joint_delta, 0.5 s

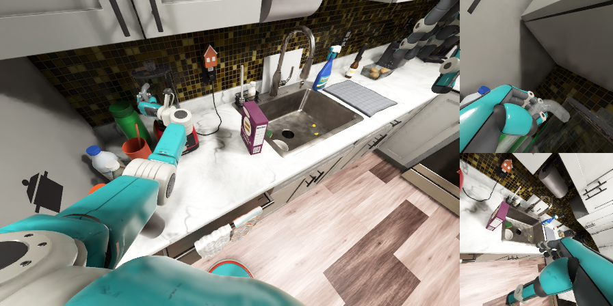R joints 117 40 -61 109 -91 113 -114, 300 -104 501, 0 0 -100, 100 0 0, 63, tips 10 -8 81, 14 69 82, 3 70 83, -8 70 80, -19 69 68. L joints 43 16 0 48 94 67 4, 442 408 303, 75 65 13, 66 -75 -5, 0, tips 10 -27 80, 15 -32 81, 4 -26 80, -6 -29 36, -14 -27 34. Torso joints 556. Camera 97 24 561, 60 18 -78, 29 -96 0

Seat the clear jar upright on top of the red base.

R500500500500499500499500 L470495473470450538614500t504467472i496516490m499504497r500501500l500500500
